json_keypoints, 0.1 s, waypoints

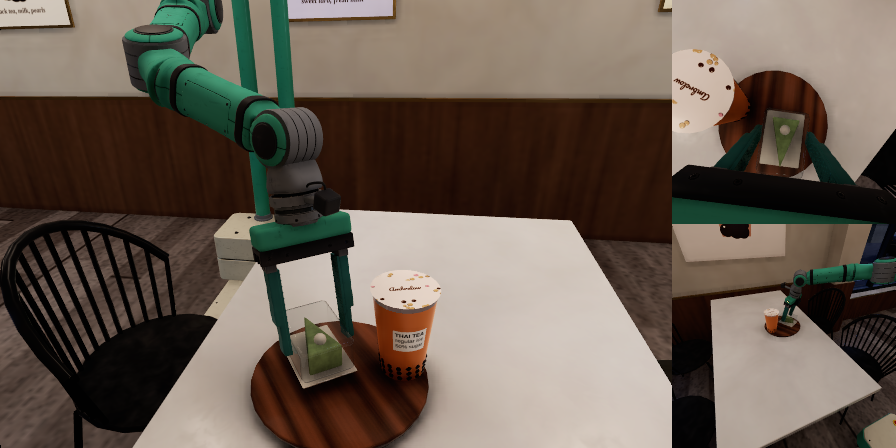R 771 459 828, 23 15 -96, 56 -83 1, 80. Camera 1274 594 1249, -88 -18 -43, -18 98 -3
{"arm": {"points": [743.5, 440.7, 943.0, 743.2, 499.7, 827.3, 799.1, 417.3, 827.9]}}

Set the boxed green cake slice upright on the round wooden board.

{"arm": {"points": [772.6, 431.8, 942.1, 763.1, 488.1, 826.6, 829.6, 422.5, 827.0]}}
